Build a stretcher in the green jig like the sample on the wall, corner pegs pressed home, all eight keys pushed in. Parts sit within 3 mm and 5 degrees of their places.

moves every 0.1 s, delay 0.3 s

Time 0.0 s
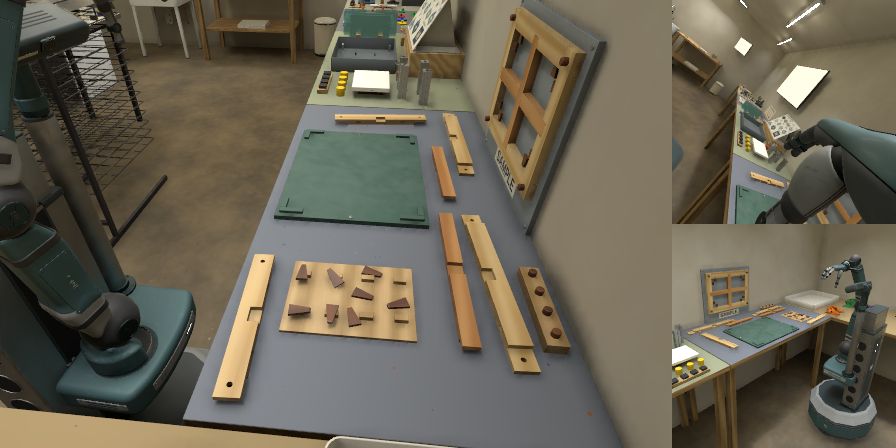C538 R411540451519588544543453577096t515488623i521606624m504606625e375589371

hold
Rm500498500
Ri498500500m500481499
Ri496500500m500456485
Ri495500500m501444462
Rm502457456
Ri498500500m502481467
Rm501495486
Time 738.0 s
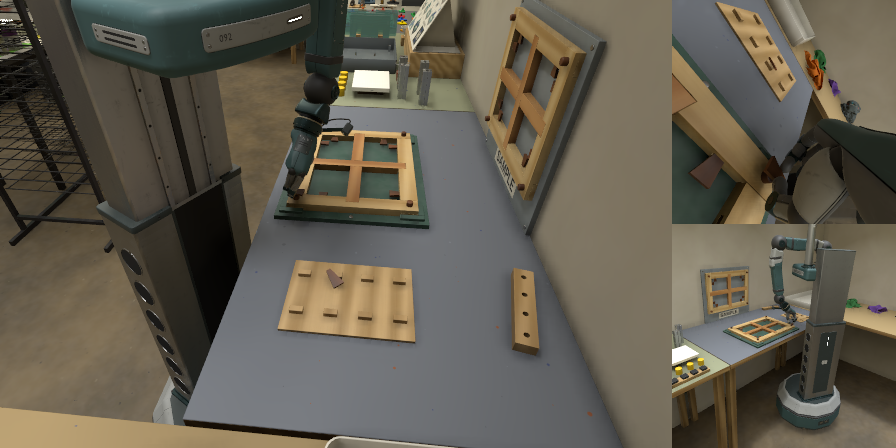C538 R476630444470595505483499401003t518533607i518558608m506544566e496491475

Rt499501499
Ri500499499
Rt500499500i500501500
Rt501497501i500503500
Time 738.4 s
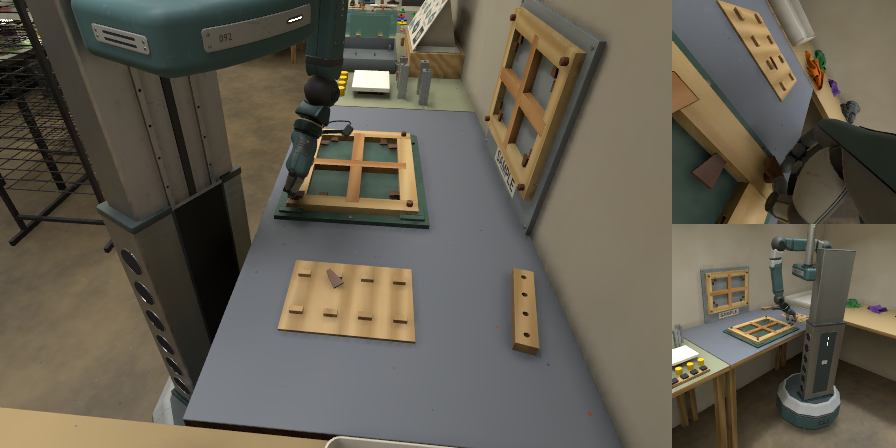C538 R476630444470595505483500401003t518533607i518558608m506544566e495491475

Rt500494501i499505500
Rt500492501i499510500m500500503
Rt499494500m500499505
Rt499497499m500500506
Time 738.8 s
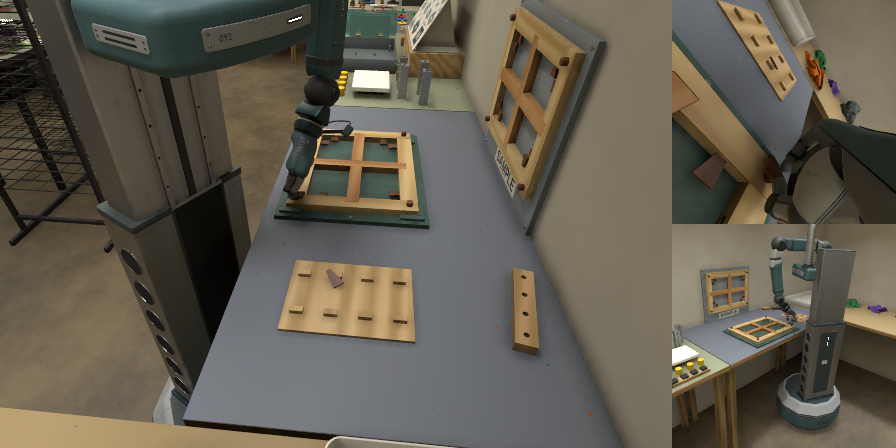C538 R476630444470595505483500401007t518531607i518561608m506544566e495491475

hold
Rm500500503
hold
R500496500
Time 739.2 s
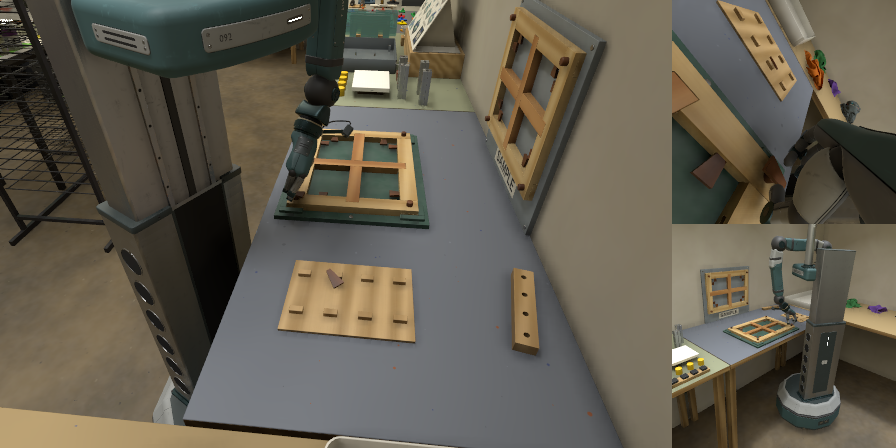C538 R476630444470595505483500401016t517525606i517569608m506544572e495491475

R500490501
R500486501
R500485501
R500490500
hold
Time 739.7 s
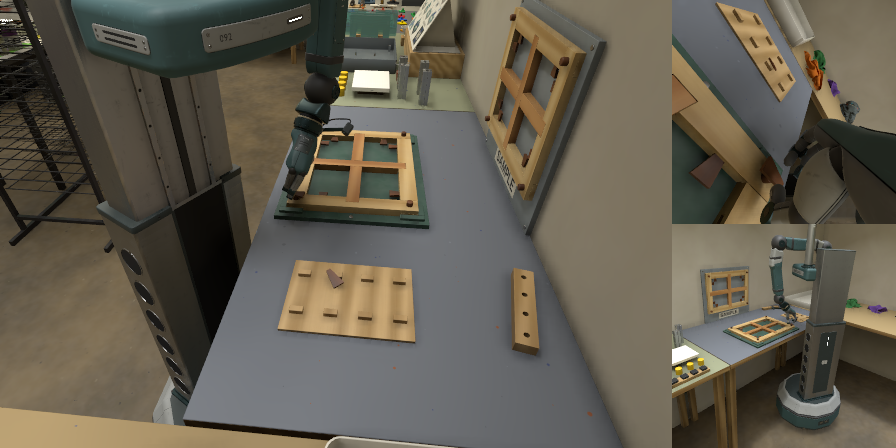C538 R476628444470595505483500401016t517525606i517569608m506543574e495487475

hold
R500500500
Rt500499503i499502504
Rt501491512i498512513
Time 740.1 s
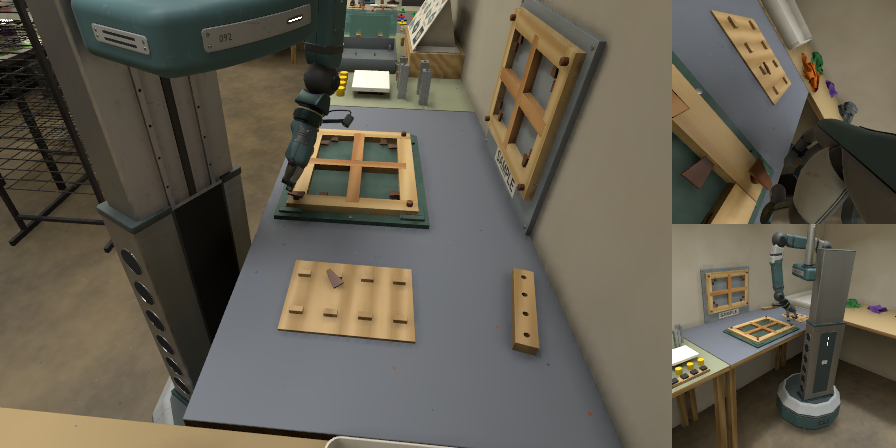C538 R476624444470595505483500401016t517525606i517569608m506543574e495485474

Rt502477517i497526516
Rt499468513i499529511
Rt500473506i500523503
Rt498485501i501512499
Rt498493499
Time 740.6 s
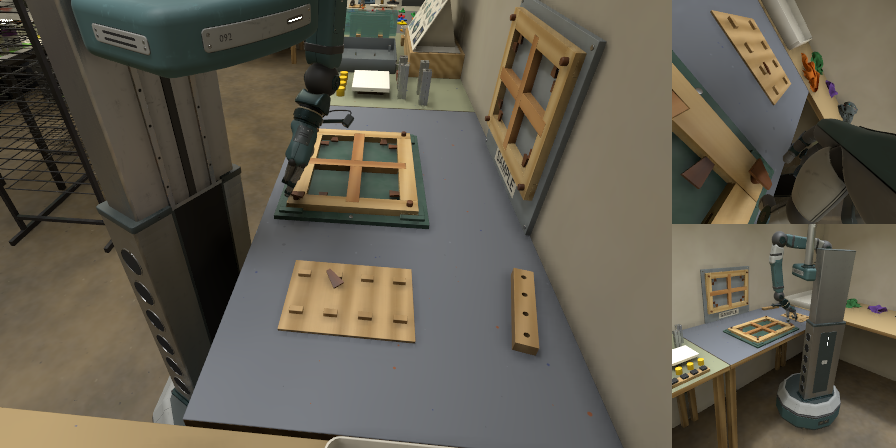C538 R476624444470595505483500401049t518505623i514594625m506543574e495485474

hold
Rt499505501i500497501
R501503500500501500500t499511501i500489502
R502507499499502499500t500515501i500488502
R502508499499502499500t500512500i500486501
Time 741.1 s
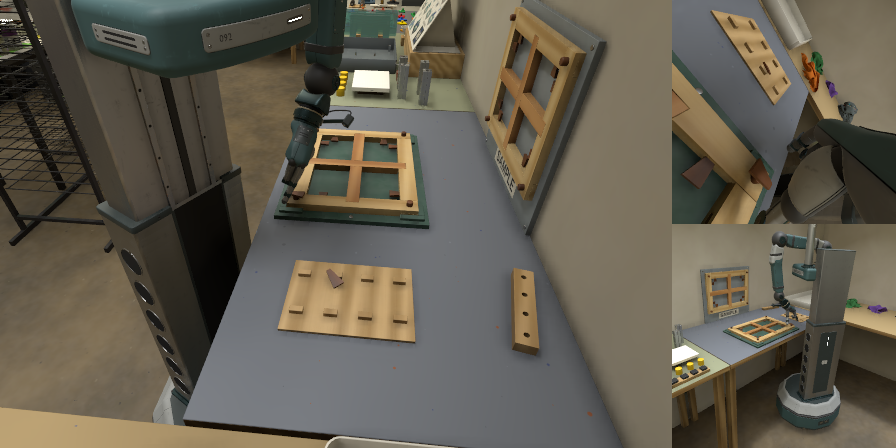C538 R476624444470595505483500401071t516488623i515606624m506543574e495485474

R501508500499501500500t500510500i500489500
R500505500t500512500i500490500
Rt500513500i500491500
Rt500511500i500490500
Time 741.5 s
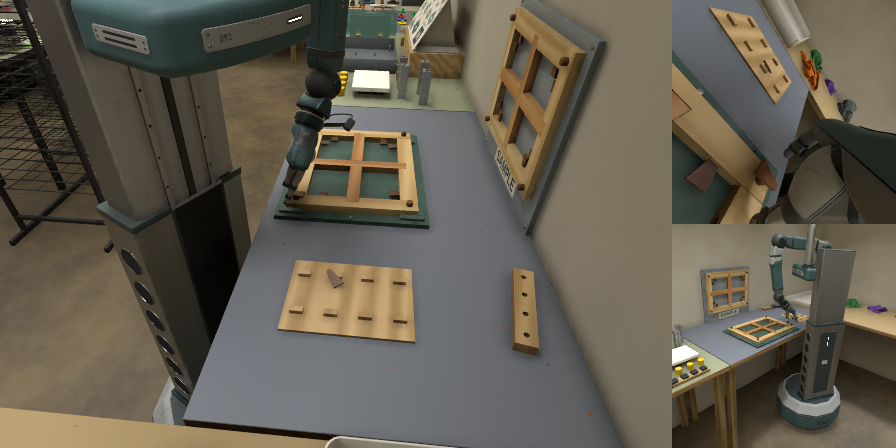C538 R477627444471596505481499402048t515504625i515591626m506543574e496488474

Rt500510500i500490500
Rt500509500i500487500
Rt500508500i500493500
Rt500503500i500494500
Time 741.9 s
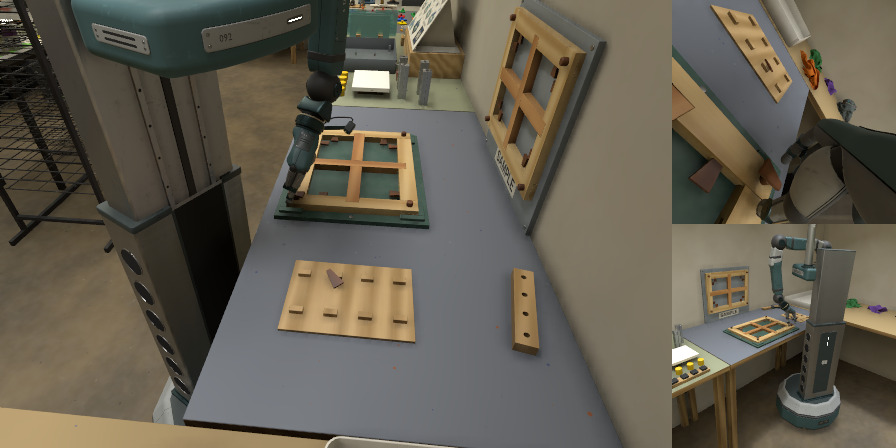C538 R477628444471596504481498402031t515516625i515580626m506543574e496489474

Rt500500499i500496499
Rt500502500i500495500
Rt500504500i500493500
hold
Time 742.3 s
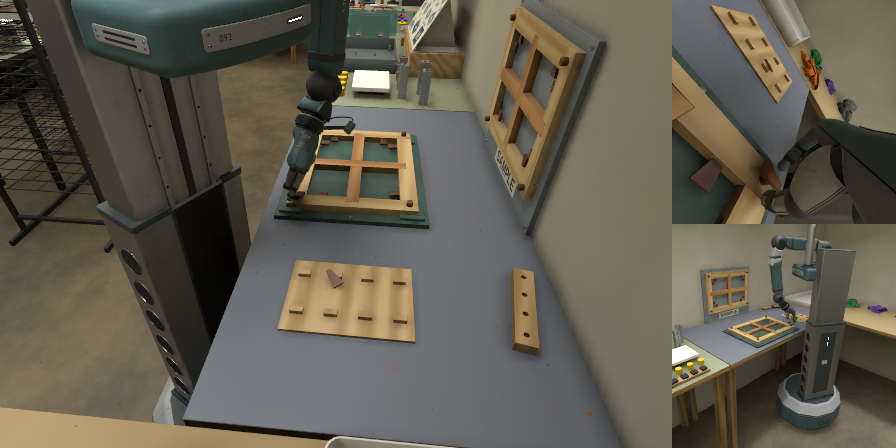C538 R477628444471596504481498402016t515525625i515569626m506543574e496489474

Rt500505500i501493500
Rt500505500i501493500
Rt500505500i501493500
Rt500505500i501493500
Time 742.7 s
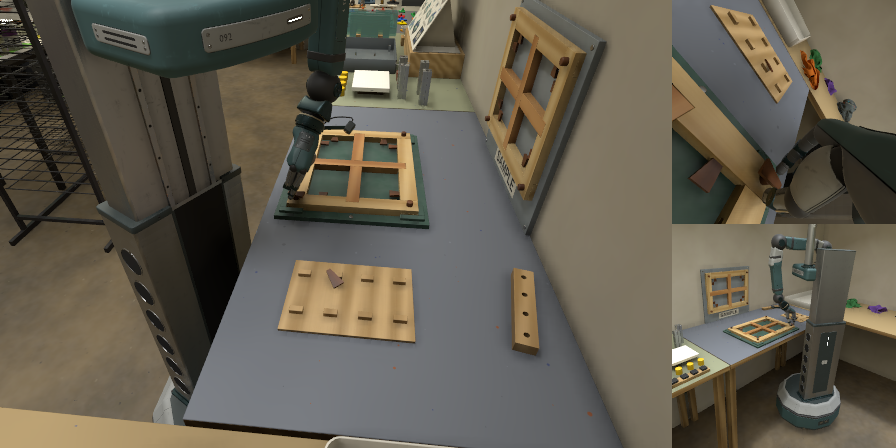C538 R477628444471596504481498402009t515528625i515562626m506543574e496489474

Rt500501500i500497499
Rt500501499m500500499
hold
hold
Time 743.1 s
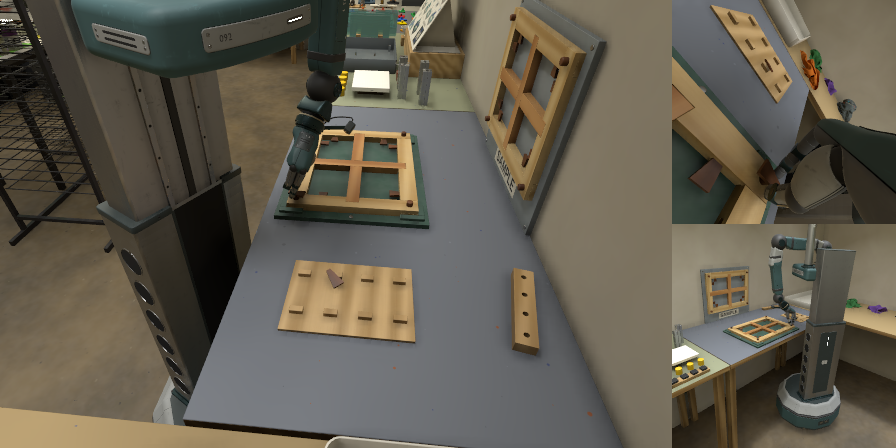C538 R477628444471596504481498402003t515532625i516557627m506543574e496489474

hold
hold
R500495500
R501490500
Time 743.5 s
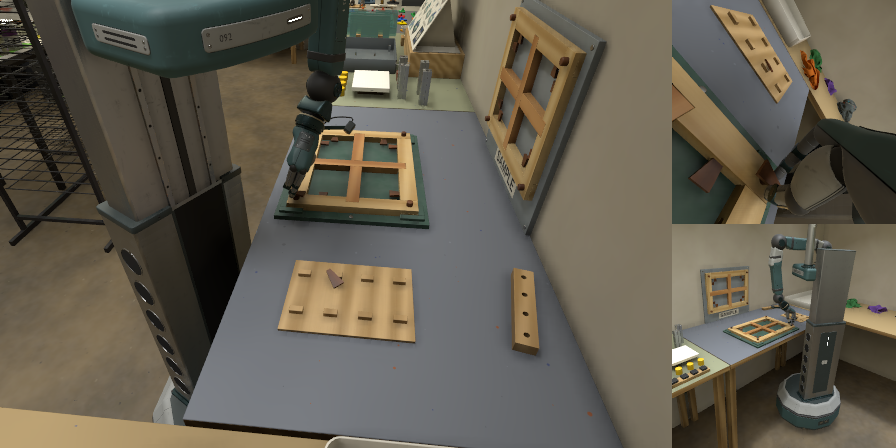C538 R477628444471596504481498402004t515531624i516556626m506543573e496489474

R504491504500499501500
R509496510501498503500
R518506522502496506500
R525514529503494509500
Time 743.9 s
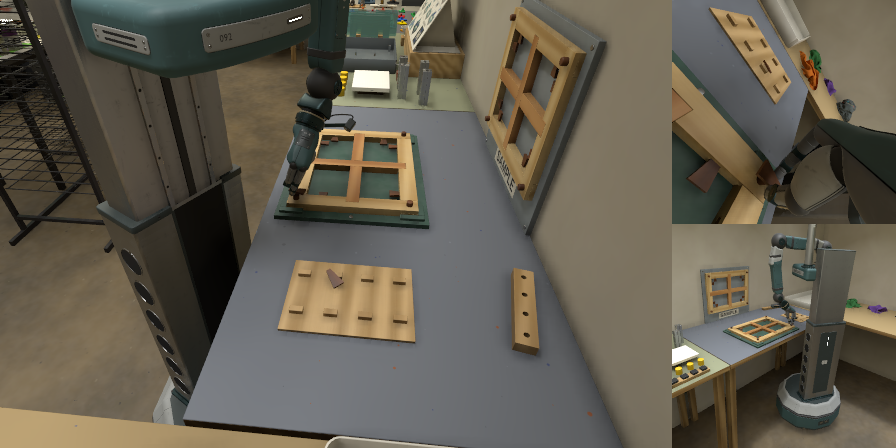C538 R477625444471595504480498402004t515531624i516556626m506543573e496486474

R523518526503495508500
R516519518502496506500
R508515509
R502510503
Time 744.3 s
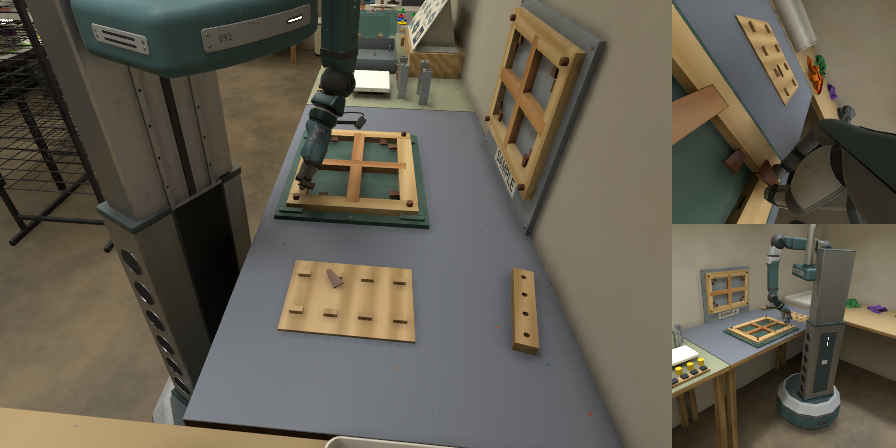C538 R485628454461592505487500401004t515531624i516556626m506543573e500492472

R500505500t500502500m500500499
hold
hold
hold
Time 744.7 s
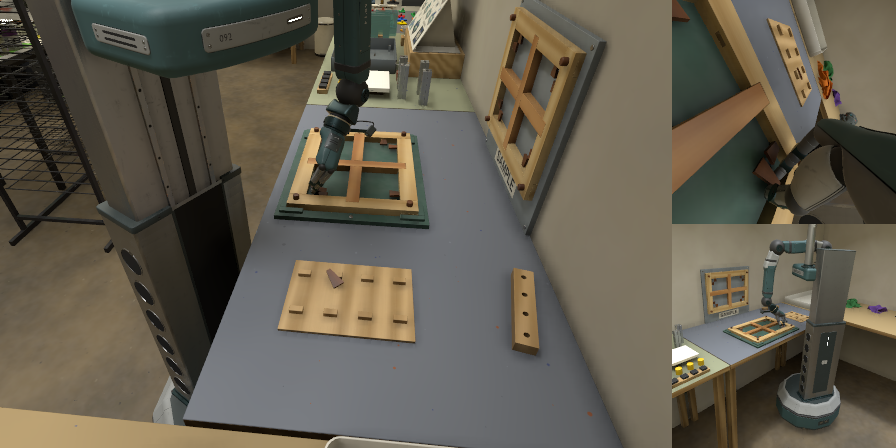C538 R488634457457590505489501401003t515531624i516556626m506543573e501498471

R500496500
R500492500
R500487500
R499482499
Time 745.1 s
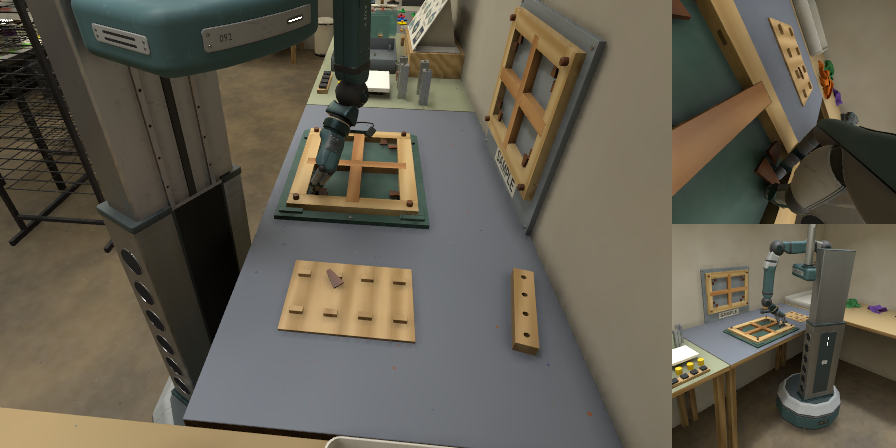C538 R488634457457590506489501401003t515532625i516556626m506543572e501497471

R498474498500500499500
R495471495500501498500
R482480483498504492500
R469492471497507487500
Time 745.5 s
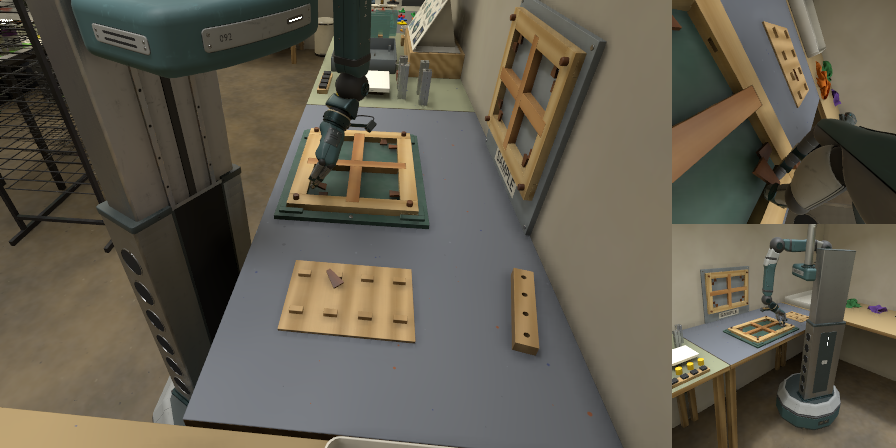C538 R488629457458590506489501401003t515532625i516556626m506543572e501492471

R467502470497507486500
R474508476498505489500
R486510486
R496509495
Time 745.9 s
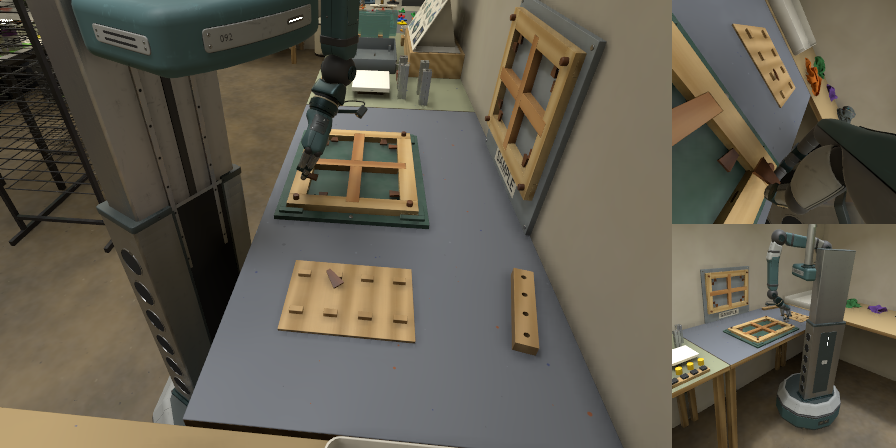C538 R479621449471595506482500402003t515532625i516556626m506543572e494482475

R500508499500500500500
R500508500
R500505500
R500502500
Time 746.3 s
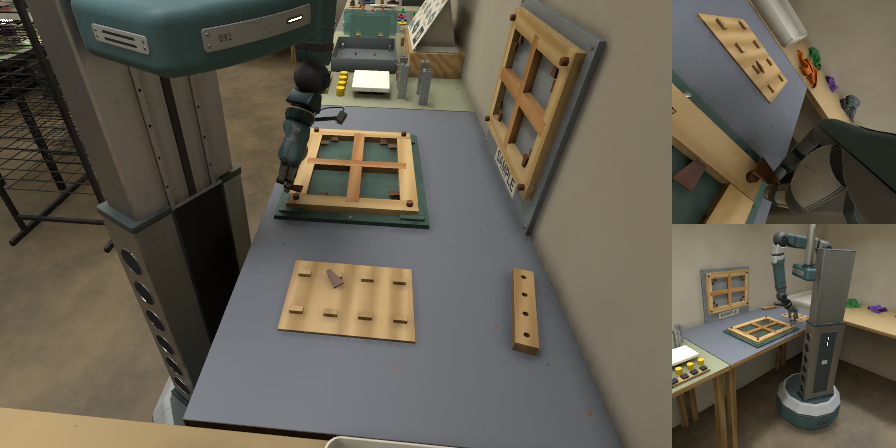C538 R474625444478597505479500402003t515532625i516556626m506543572e491485477

hold
hold
R500502500500501500500
R501504500
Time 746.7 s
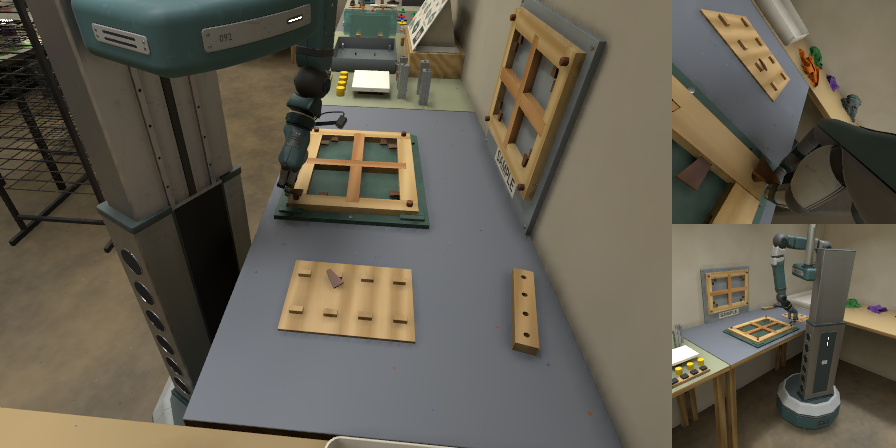C538 R474627444478597505479500402003t515532625i516556626m506543572e491487477

R501503499500501500500
hold
hold
hold
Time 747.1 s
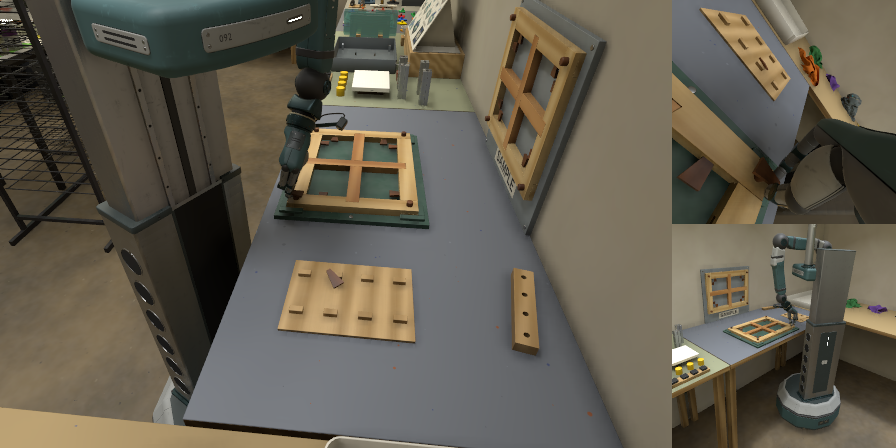C538 R474628444478598505479500402003t515532625i516556626m506543572e492488477

Rt500501500i500499500
Rt500499500i500499500
Rt500498500i500502500
Rt500495500i499504500
Rt500492500i499512500m500500501
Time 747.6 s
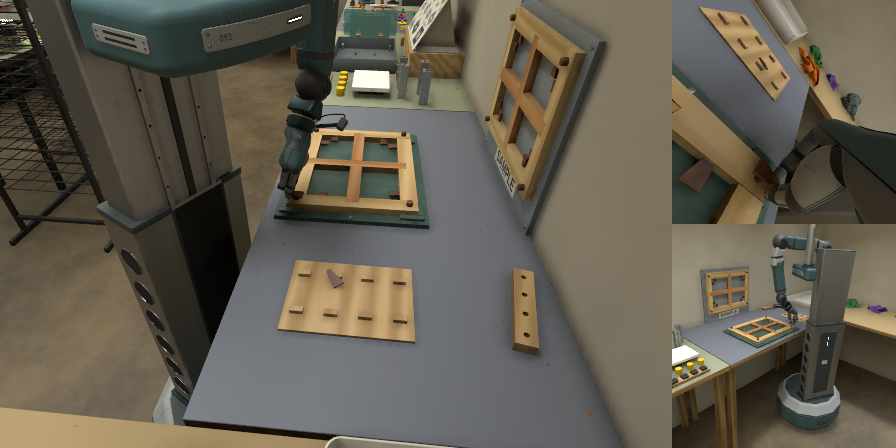C538 R474628444479598505478500402003t515531625i516556626m506543572e492488477

Rt500495500
Rt500499500m500500502
Ri500503500
hold
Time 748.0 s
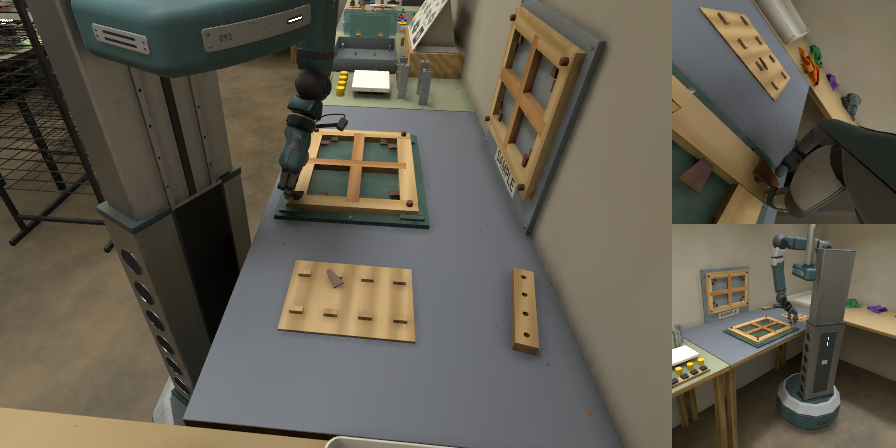C538 R474628444479598505478500402012t515526625i515563626m507543573e492488477

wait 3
R502500501500499502500
R504500501499499504500
R505500500499499505500
R504500500500499504500
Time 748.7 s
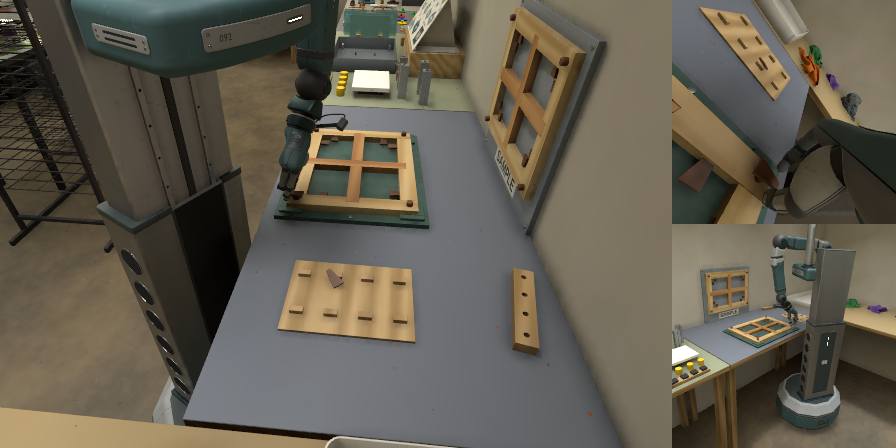C538 R475628444478597505479500402014t515526625i515568626m507543574e492488477

R502500500500499503500
hold
hold
hold
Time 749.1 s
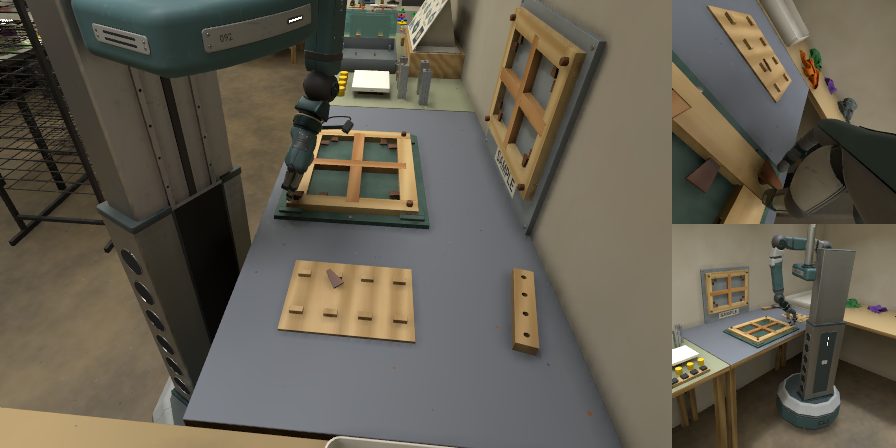C538 R476628444472596504481498402014t515526625i515568626m507543574e495489475

hold
Rt500506500i500493500
hold
Rt500506500i500493500
Rt500505500i501492500
Rt500505500i501493500
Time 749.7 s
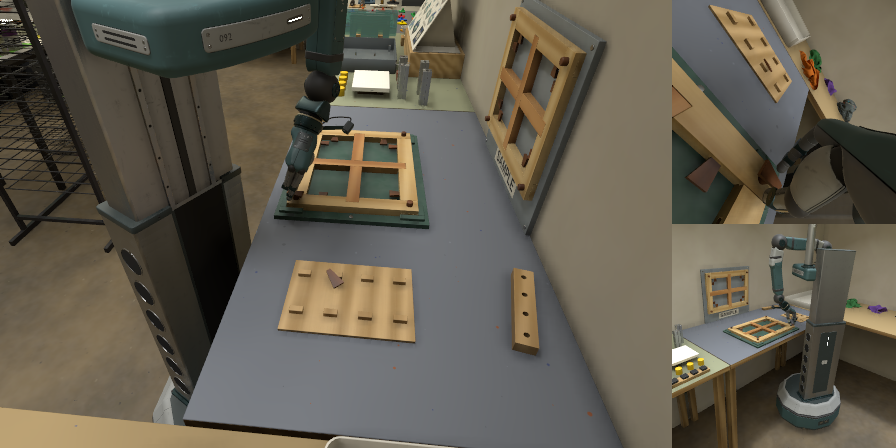C538 R476628444472596504481498402011t515529625i515565626m507543574e495489475

Rt500503500
Rt500501499i501497498m500500499
hold
hold
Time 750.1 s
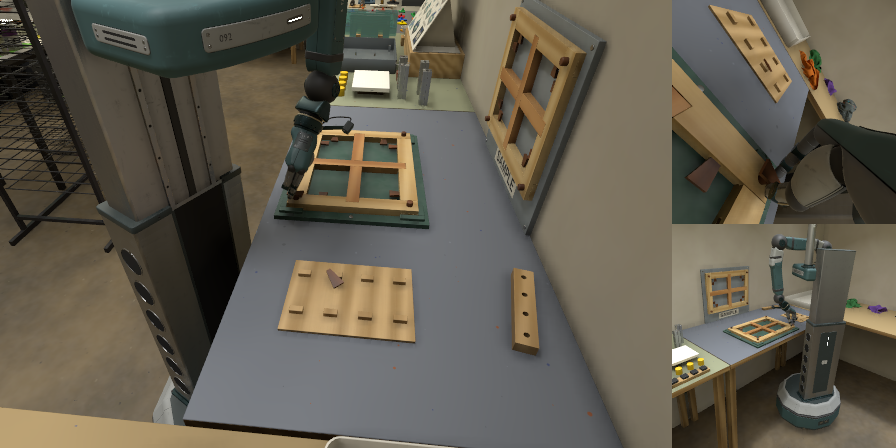C538 R476628444472596504481498402003t515533625i516558627m507543574e495489475

R500500500m500500499
hold
hold
R500494500
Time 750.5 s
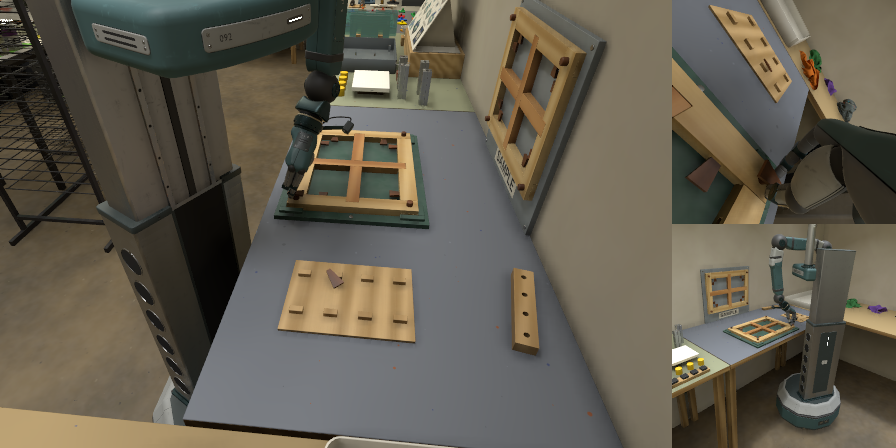C538 R476628444472596504481498402004t515532625i516558625m507544573e495489475

R501490501
R504491505501499502500
R510497511501498504500
R520506523502496508500
R527514530502494511500
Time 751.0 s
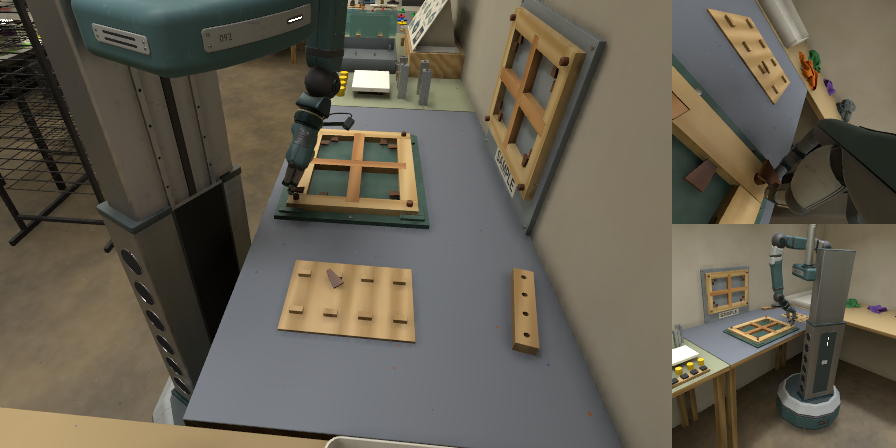C538 R477625445471595504481498402004t515532624i516558625m507543573e495486474

R525518527502494510500
R517519519502496507500
R508516509
R502510503501499501500
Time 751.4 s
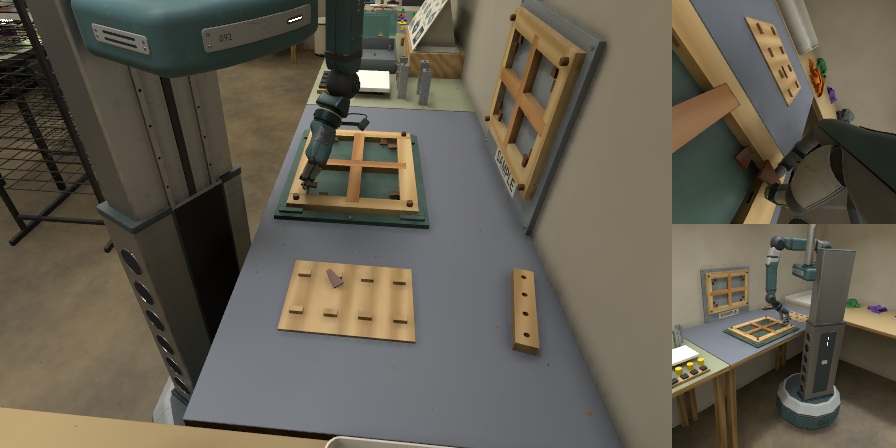C538 R486630455458591504489499401004t515532624i516558625m507543573e500493472

R500505500i500499500
Rt500501500
R500500500t500499500i500499501m500500502
Rt500501500i499501500m500500501
